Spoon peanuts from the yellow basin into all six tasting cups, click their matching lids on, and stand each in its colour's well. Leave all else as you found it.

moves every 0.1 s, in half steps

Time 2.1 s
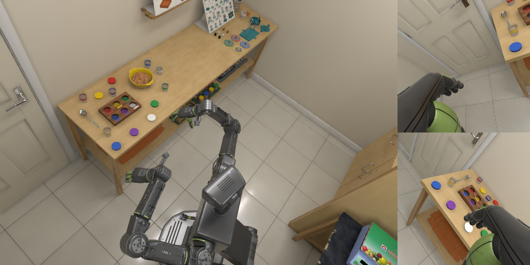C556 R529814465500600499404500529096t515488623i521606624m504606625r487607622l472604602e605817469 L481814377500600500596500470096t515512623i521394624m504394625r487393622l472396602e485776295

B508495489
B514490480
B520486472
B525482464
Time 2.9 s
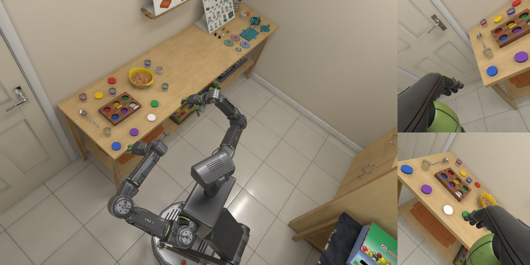C556 R542814493500600499412500548096t515488623i521606624m504606625r487607622l472604602e618818482 L478814416499600500588501452096t515512623i521394624m504394625r487393622l472396602e464776336

B545465433
B549463429
B552461424
B553459421
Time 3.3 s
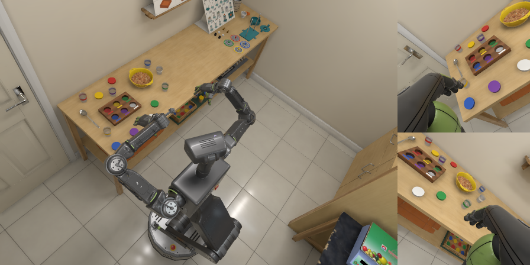C556 R562814520500600499424500565096t515488623i521606624m504606625r487607622l472604602e633818492 L483814458500600500575500434096t515512623i521394624m504394625r487393622l472396602e452776382

B554458419
B555457418
B556457417
B556457417
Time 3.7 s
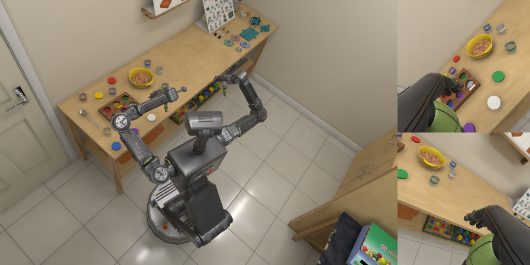C556 R591814544500600499443501582096t515488623i521606624m504606625r487607622l472604602e654818500 L499814504500600500557500418096t515512623i521394624m504394625r487393622l472396602e451776438

B555457418
B553458420
B552460423
B550463426
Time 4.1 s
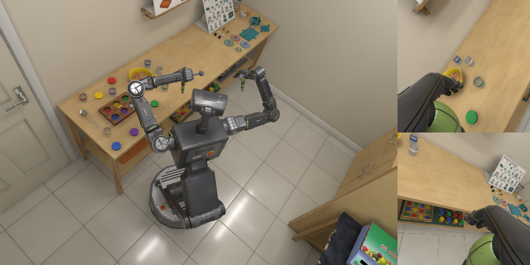C556 R626814560499600499464501593096t515488623i521606624m504606625r487607622l472604602e675818502 L527814544500600500535500406096t515512623i521394624m504394625r487393622l472396602e464776491

B547465431
B543467436
B540470441
B536474447
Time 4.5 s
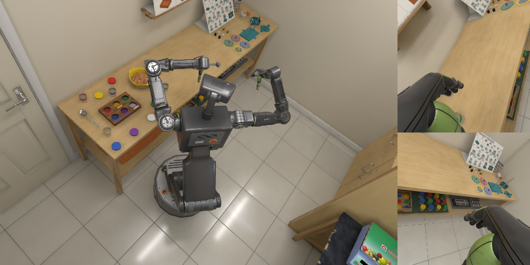C556 R655814567499600499484501599096t515488623i521606624m504606625r487607622l472604602e693818500 L555814571500600500516500401096t515512623i521394624m504394625r487393622l472396602e483776531

B531477454
B526481462
B521485470
B516489477
